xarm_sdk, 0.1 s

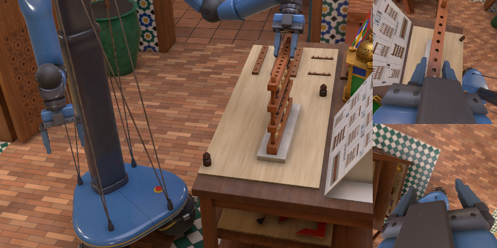R 417 -358 968, 27 -11 -96, -39 -92 0, 94. L 712 300 1137, 36 -57 -74, -84 -54 1, 40. Base. Camera 1723 -819 1890, -68 48 -55, 62 78 -8
right.set_servo_cartesian([416.7, -358.0, 967.5, -179.9, -17.0, -23.2])
right.set_gripper_position(850)
left.set_servo_cartesian([711.7, 300.5, 1136.7, 179.5, -42.2, -57.1])
left.set_gripper_position(359)
base.move(0.0, 0.0, 0.0)

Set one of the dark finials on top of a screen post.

right.set_servo_cartesian([416.5, -358.0, 967.6, -179.9, -17.0, -23.2])
left.set_servo_cartesian([710.8, 297.6, 1166.2, 180.1, -41.9, -57.0])
